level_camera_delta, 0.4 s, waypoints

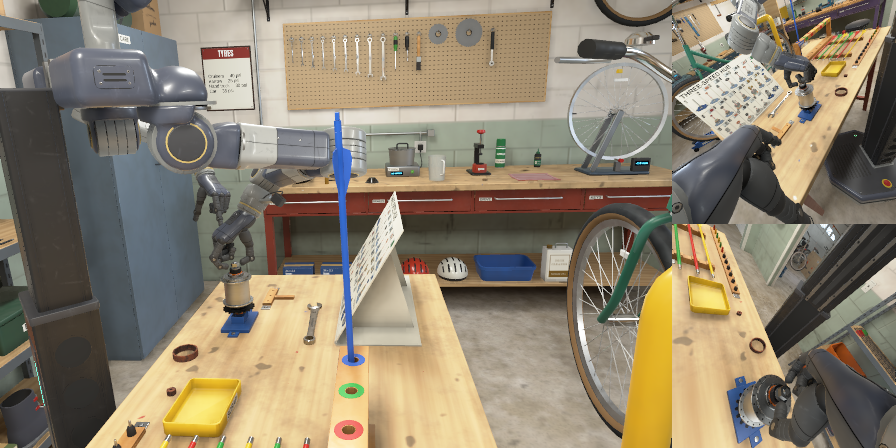R -258 388 1071, 0 100 0, -81 0 -59, 16, tips 17 25 106, 17 69 107, 7 44 74, -10 40 66, -21 39 59. L -389 336 1352, -15 97 -21, -80 0 60, 71, tips 15 12 123, 15 -104 124, 6 -44 74, -10 -40 66, -21 -39 60. Base. Camera 1393, -1 26 97, 100 3 0

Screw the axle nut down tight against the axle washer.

R499500498500408500498t500503500i500497500m500500499r500500499l500500500 L500500500500500500499t500500500i500498500m500500500r500500500l500500500 B500500500
